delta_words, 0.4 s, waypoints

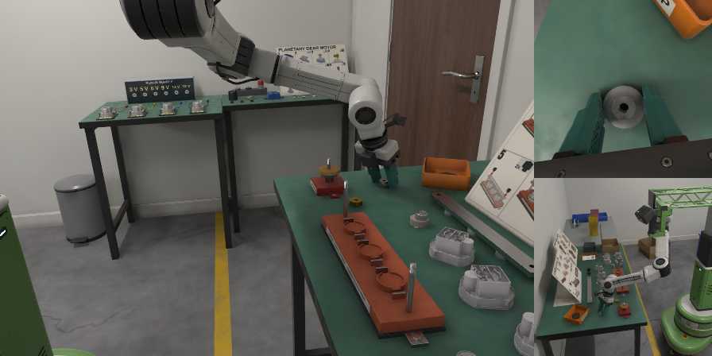R 288 395 979, 32 91 27, 64 0 -77, 42. Base. Camera 411, -2 36 93, 100 4 0

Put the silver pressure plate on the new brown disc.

R left 12 up 37 ccw 1 close 10 B500500500
